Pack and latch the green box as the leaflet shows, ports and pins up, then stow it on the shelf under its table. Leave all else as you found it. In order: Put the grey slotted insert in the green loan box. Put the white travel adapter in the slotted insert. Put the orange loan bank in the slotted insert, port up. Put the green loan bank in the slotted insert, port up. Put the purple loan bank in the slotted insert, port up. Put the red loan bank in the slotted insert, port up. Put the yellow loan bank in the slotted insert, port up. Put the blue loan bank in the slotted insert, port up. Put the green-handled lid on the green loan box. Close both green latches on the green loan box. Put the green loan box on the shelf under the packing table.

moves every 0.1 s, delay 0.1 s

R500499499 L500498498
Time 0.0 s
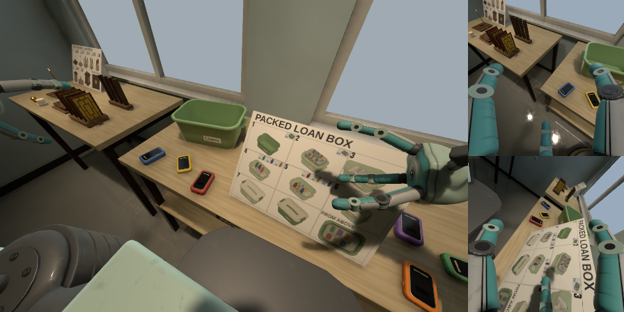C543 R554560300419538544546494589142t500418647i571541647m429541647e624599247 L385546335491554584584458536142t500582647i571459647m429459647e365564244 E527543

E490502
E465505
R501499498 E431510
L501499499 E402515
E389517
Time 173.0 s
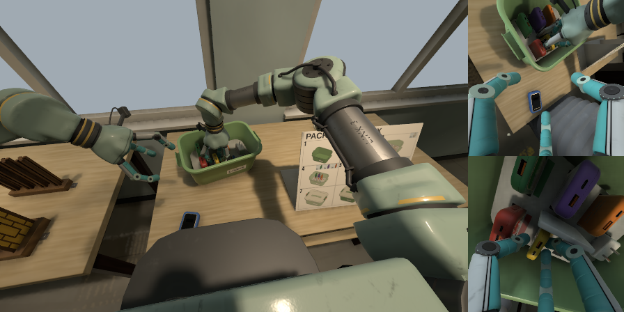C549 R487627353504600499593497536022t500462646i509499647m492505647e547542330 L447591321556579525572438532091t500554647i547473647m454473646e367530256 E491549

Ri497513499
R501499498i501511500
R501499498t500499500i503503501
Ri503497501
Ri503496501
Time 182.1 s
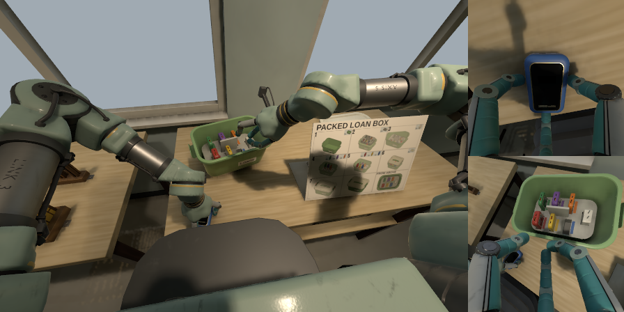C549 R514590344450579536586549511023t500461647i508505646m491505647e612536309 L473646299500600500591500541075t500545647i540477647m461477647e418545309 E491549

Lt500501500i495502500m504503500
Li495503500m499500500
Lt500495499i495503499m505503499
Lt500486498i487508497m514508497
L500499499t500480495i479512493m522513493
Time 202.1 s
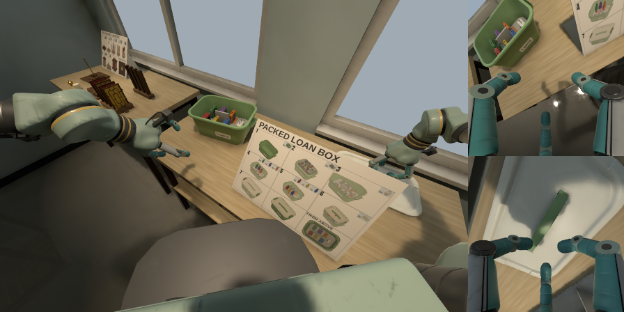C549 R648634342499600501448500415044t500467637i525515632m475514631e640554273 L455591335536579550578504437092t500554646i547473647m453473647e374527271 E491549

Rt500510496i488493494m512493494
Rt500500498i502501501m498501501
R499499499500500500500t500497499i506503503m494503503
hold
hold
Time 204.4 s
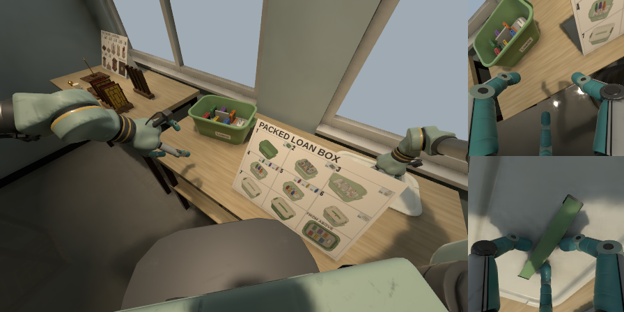C549 R651650342500600500447500415046t500469633i527515633m473515633e637559280 L455591335536579550578504437092t500554646i547473647m453473647e374527271 E491549

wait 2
Rt500504500i495497500m505498500
hold
R499498499i495497500m505497500
Rt500505500i495497500m504497500
Rt500505500i495497500m504497500
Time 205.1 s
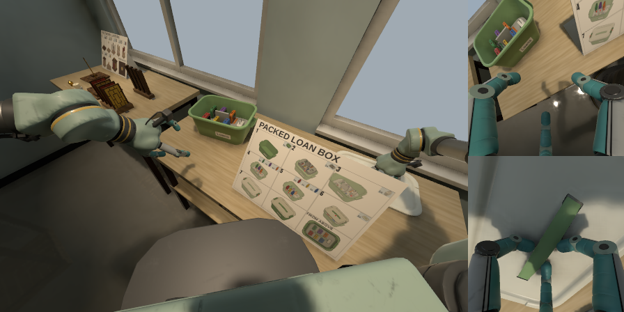C549 R651650342500600500447500415037t500472633i523513633m478513633e637559280 L455591335536579550578504437092t500554646i547473647m453473647e374527271 E491549

Rt500500499i499499499m501499499
Rt500501498i497498497m503498497
Rt500503498i496497497m504497497
Ri497497498
Rt500504498i497497499m503497499
Rt500504498
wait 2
R499494499 L493483490496503497500
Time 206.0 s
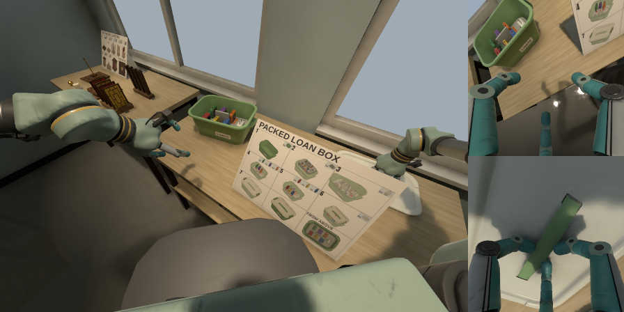C549 R651650342500600500447500415029t500474632i518511632m482511631e637559280 L455591335536579550578504437092t500554646i547473647m453473647e374527271 E491549

R499491499 L487467481493507494500
R499487499t500504498i499496499m501497499 L483452474490510491500
R499483498t500505499i497497499m503497499 L482447470489512490500
R498472499i497498499 L482445469488512490500
R495459501500499500500m504497498 L483448470488512490500
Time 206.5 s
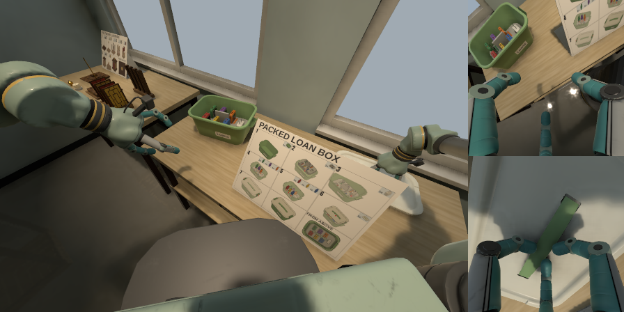C549 R651647342500600500447500415026t500476632i517510632m483510631e637558279 L451580329545580540573493432092t500554646i546473647m453473647e369525261 E491549

R486448506500497500500t500505498i496497498m504497498 L488461477491510492500
R474441511500495500500 L493476486
R461438517500492499500
R453438520499490499500e493479513
R448438523499489500500e489476520
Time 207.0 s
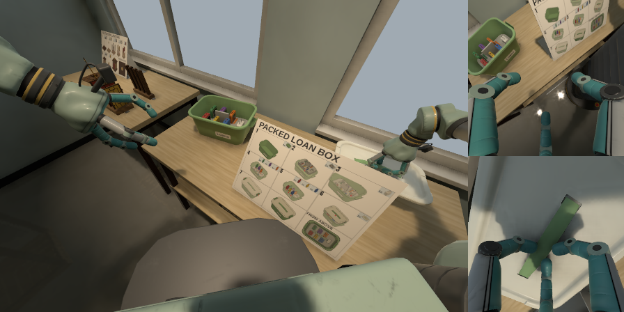C549 R646632345500600500450500414025t500476633i516510632m484510632e639553277 L447566321556579526563479425092t500554646i546473647m453473647e366526254 E491549

R445439524499489500500e485472526
R444439524500489500500
R444438524500489500500
R445438524500489500500
R445438524500489500500
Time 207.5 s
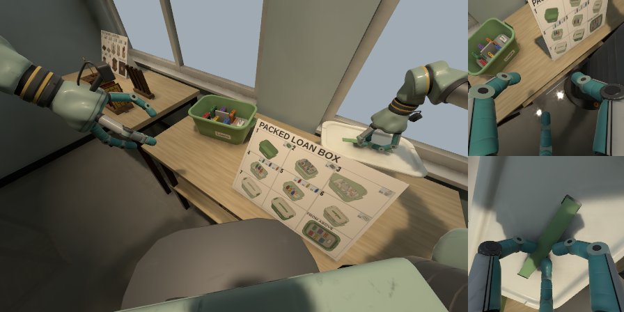C549 R626608354500600500463500407025t500476633i515510632m484510632e634543284 L447566321557579525563479425092t500554646i546473647m453473647e366526254 E491549

R444439524500489500500
R444439524500489500500
R444439523500489500500
R443440523500489500500
R440443522500488500500
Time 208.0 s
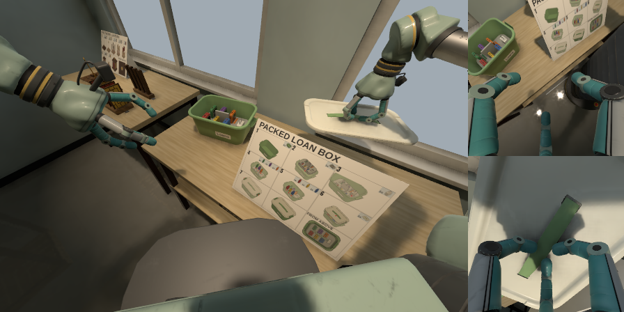C549 R603583364500600500478500402025t500476633i515510632m484510632e622530297 L447566321556579525563479425092t500554646i546473647m453473647e366526254 E491549

R436448520500488500500
R430456517500488500500
R425465515500488500500
R421476511500488500500
R418486507500488500500
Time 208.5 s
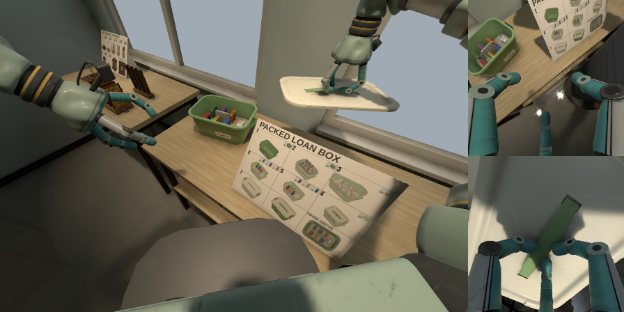C549 R578564373501600500494500400024t500476633i515510632m485510632e604517308 L447566320557579525563479425092t500554646i546473647m453473647e366526254 E491549

R416495503500488501500
R416502501500488501500
R416505499500489501500
R416507499500489500500
R417507498500489500500
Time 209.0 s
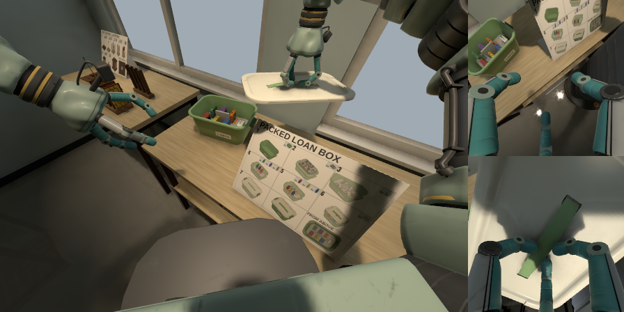C549 R546562375501600499510499401024t500476633i515510632m485510632e585514317 L447566320557579525563479425092t500554646i546473647m453473647e367525253 E491549

R417508498500489500500
R417508498500489501500
R416508498500489501500
R417508499501489501500
R419509498501489501500
